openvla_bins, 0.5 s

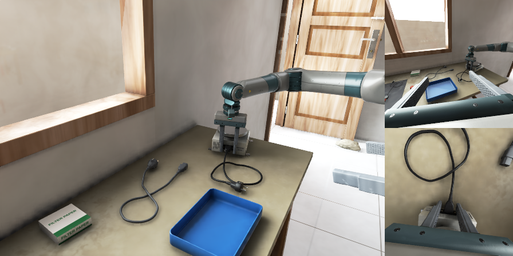R 155 94 1209, -3 93 37, -96 -12 25, 46. L 313 63 524, -60 -7 80, 77 -32 55, 128. Camera 563, 3 -93 -37

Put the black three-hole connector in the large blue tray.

123 134 111 128 128 128 1 128 128 128 128 128 128 255
